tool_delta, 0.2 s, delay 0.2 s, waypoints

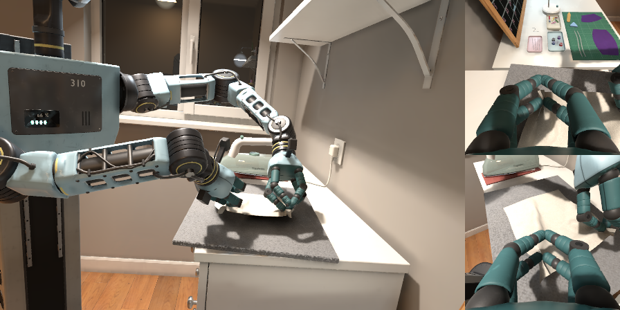R 15 243 669, 39 58 71, 88 0 -48, 0, tips 19 -1 131, 19 8 132, -19 7 125, -19 -7 125. L 147 243 641, 2 65 -76, -100 0 -2, 0, tips 19 3 131, 19 -6 133, -19 -6 125, -19 8 126. Camera 1182, 2 21 98, 100 -9 0

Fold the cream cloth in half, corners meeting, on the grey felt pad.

R541508433500501500500t500523486i500463475m500488494r500515492 L576509476500499500500t500476485i500538472m500511494r500486493
